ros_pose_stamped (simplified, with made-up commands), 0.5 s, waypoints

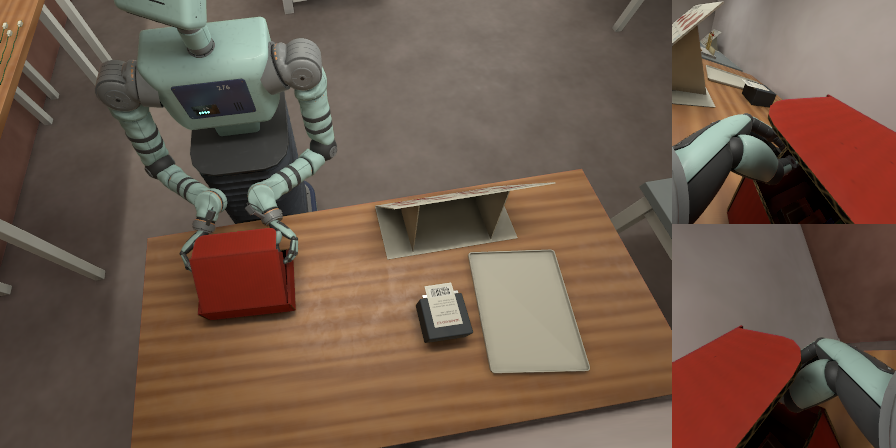R 479 -121 109, 90 28 -32, 30 -95 1, 0, tips 15 31 103, 18 42 104, 3 41 104. L 477 115 108, 91 -26 -32, -28 -96 0, 0, tips 17 -36 102, 19 -47 104, 3 -46 104. Base. Camera 838 263 1053, -43 2 -90, 12 99 -4
right_pose: {position: {x: 0.4790, y: -0.1213, z: 0.1088}, orientation: {x: -0.803, y: -0.124, z: -0.577, w: 0.086}}
right_gripper: {position: 0.0000}
right_thumb: {thumb_x: 0.0149, thumb_y: 0.0312, thumb_z: 0.1033}
right_index: {index_x: 0.0184, index_y: 0.0417, index_z: 0.1039}
right_middle: {middle_x: 0.0026, middle_y: 0.0411, middle_z: 0.1038}
left_pose: {position: {x: 0.4770, y: 0.1148, z: 0.1077}, orientation: {x: 0.805, y: -0.114, z: 0.576, w: 0.082}}
left_gripper: {position: 0.0000}
left_thumb: {thumb_x: 0.0166, thumb_y: -0.0365, thumb_z: 0.1021}
left_index: {index_x: 0.0189, index_y: -0.0473, index_z: 0.1043}
left_middle: {middle_x: 0.0031, middle_y: -0.0465, middle_z: 0.1041}
base: {forward: 0.0000, left: 0.0000, turn_left: 0.000}

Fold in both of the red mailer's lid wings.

right_pose: {position: {x: 0.4795, y: -0.1215, z: 0.1061}, orientation: {x: -0.805, y: -0.126, z: -0.573, w: 0.088}}
right_gripper: {position: 0.0024}
right_thumb: {thumb_x: 0.0151, thumb_y: 0.0286, thumb_z: 0.1032}
right_index: {index_x: 0.0189, index_y: 0.0447, index_z: 0.1040}
right_middle: {middle_x: 0.0023, middle_y: 0.0437, middle_z: 0.1038}
left_pose: {position: {x: 0.4778, y: 0.1143, z: 0.1075}, orientation: {x: 0.806, y: -0.114, z: 0.575, w: 0.084}}
left_thumb: {thumb_x: 0.0221, thumb_y: -0.0575, thumb_z: 0.0900}
left_index: {index_x: 0.0164, index_y: -0.0340, index_z: 0.0988}
left_middle: {middle_x: 0.0036, middle_y: -0.0388, middle_z: 0.1002}
base: {forward: 0.0000, left: -0.0001, turn_left: 0.000}
